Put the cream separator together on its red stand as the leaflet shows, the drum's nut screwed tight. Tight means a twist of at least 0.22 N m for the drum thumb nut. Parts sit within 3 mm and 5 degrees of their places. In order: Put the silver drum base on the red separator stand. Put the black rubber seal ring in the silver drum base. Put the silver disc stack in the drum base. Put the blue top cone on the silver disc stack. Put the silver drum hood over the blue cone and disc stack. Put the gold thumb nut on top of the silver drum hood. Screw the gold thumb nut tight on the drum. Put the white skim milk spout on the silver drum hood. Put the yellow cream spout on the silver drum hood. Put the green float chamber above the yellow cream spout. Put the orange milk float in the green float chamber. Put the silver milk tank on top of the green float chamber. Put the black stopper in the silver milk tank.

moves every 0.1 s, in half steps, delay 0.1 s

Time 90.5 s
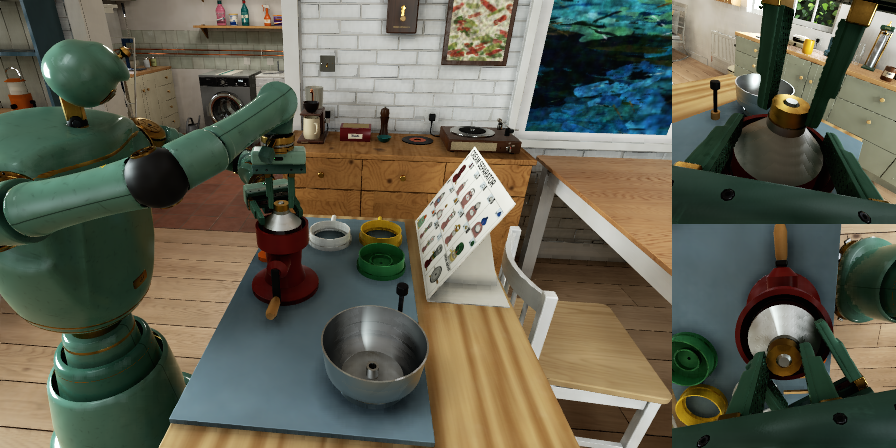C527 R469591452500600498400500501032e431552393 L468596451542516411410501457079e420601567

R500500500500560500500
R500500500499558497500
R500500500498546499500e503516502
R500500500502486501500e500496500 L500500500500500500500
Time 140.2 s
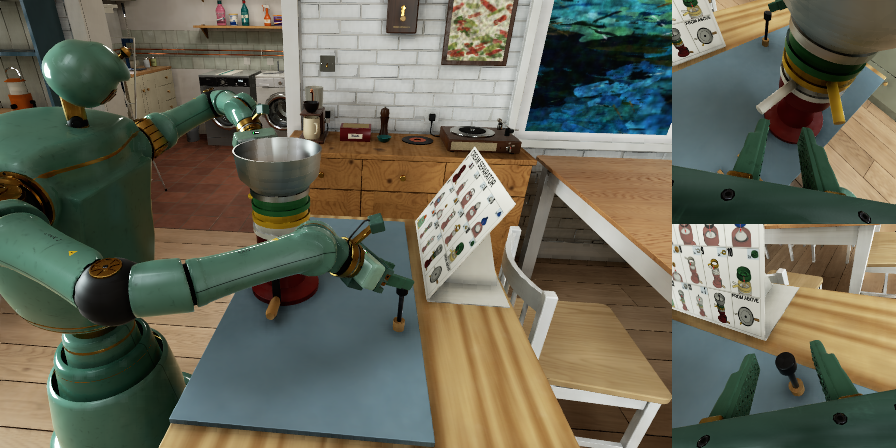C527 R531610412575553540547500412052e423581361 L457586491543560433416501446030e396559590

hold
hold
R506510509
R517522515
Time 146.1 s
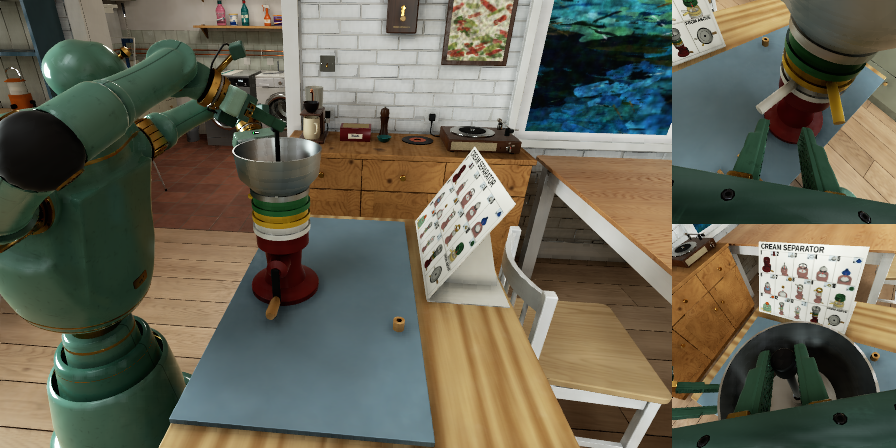C527 R471547453575553540548499412022e413533362 L457586491543560433416501446030e396559590

R498510499
R498514499
R500520500
R500522500
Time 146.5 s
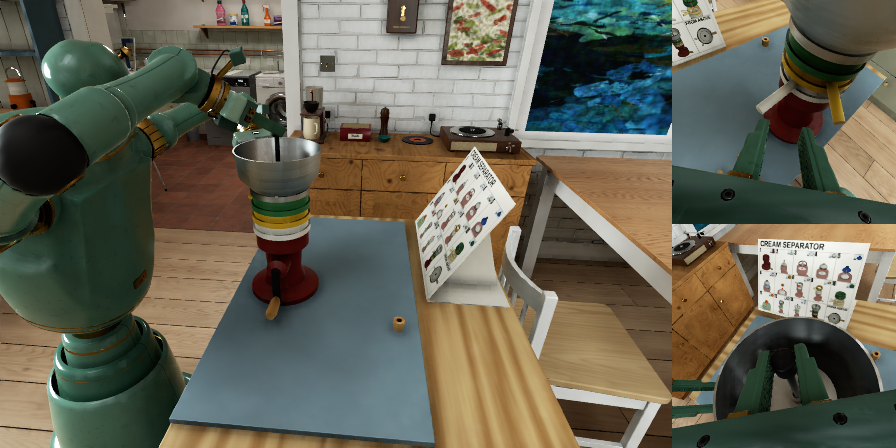C527 R471550453575553540548499412022e413534362 L457586491543560433416501446030e396559590

R498518499
R498510499
hold
hold
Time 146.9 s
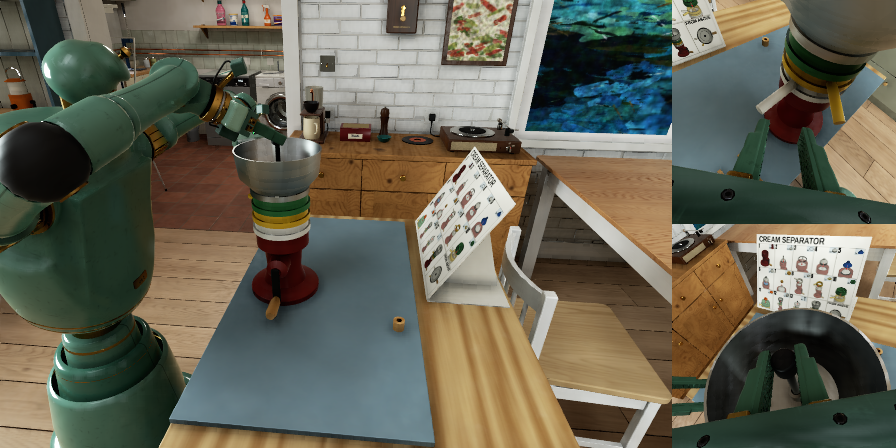C527 R471553453575553540548499412022e414535361 L457586491543560433416501446030e396559590

hold
R498500499500500500524
hold
hold
hold
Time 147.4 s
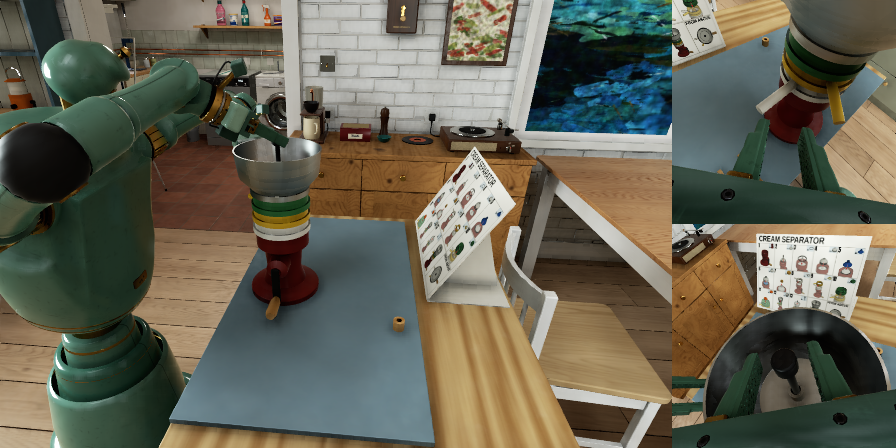C527 R471554453575553540548499412046e414536361 L457586491543560433416501446030e396559590

hold
hold
hold
hold
R487482494
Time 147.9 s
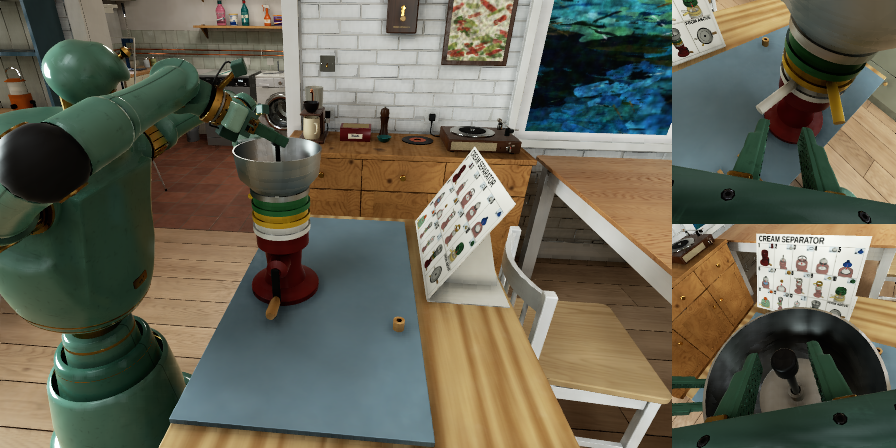C527 R471554453575553540548499412046e414536361 L457586491543560433416501446030e396559590

R479466485
R493458470
R515460456499500502500
R540476435498500503500
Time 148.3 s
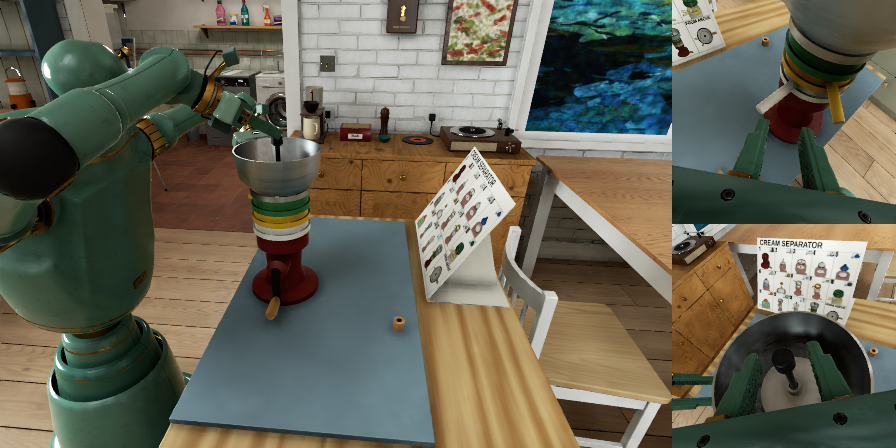C527 R469547448575553540548499412046e410534357 L456586491543560433416501446030e396559590

R555498421498500503500
R560512413500500504500e486530461
R560518413500500504500
R558518416498500503500
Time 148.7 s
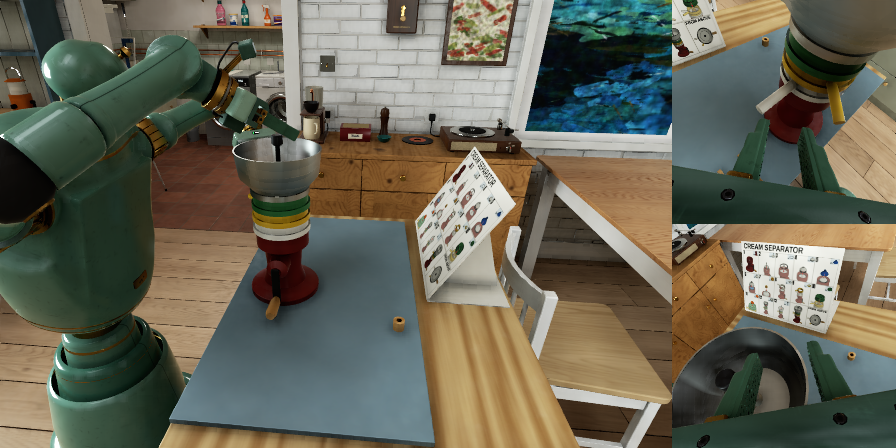C527 R481547431573556539548500412046e407540349 L457586491543560433416501446030e396559590

R555520421498500503500
R547518430498500503500
R539516440
R532512452499500502500
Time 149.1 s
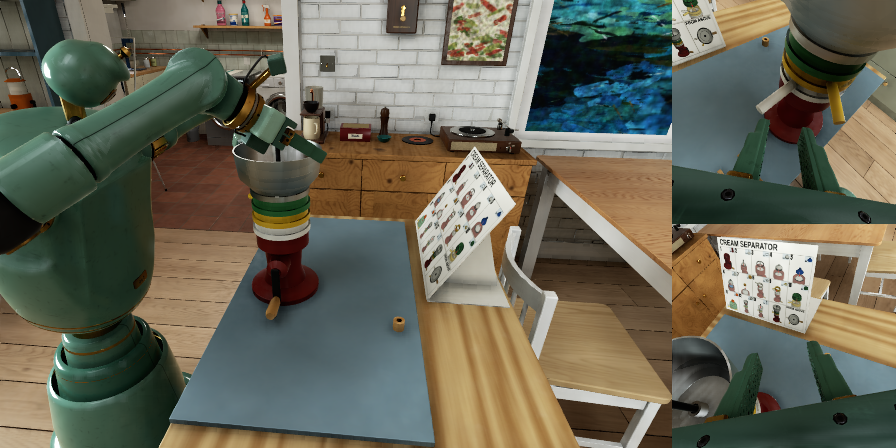C527 R493551415571559539548500412046e406546345 L457586491543560433416501446030e396559590

R526508462
R515504479
hold
hold
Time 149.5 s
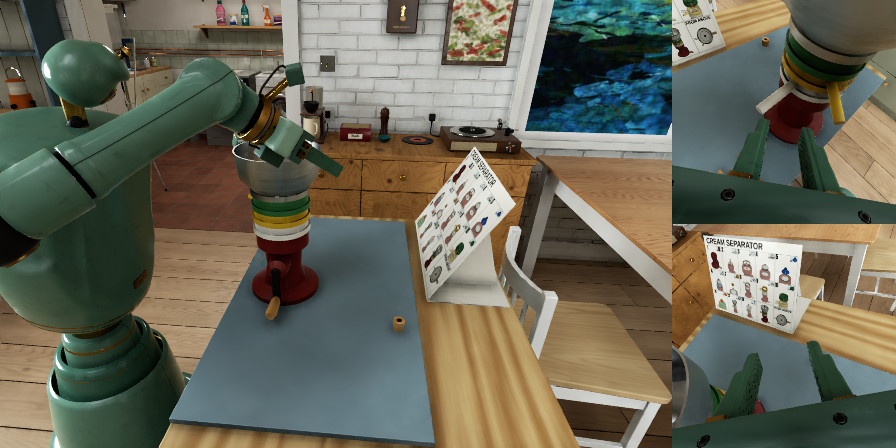C527 R498553408570559539548500413046e407547345 L457586491543560433416501446030e396559590

hold
hold
hold
hold
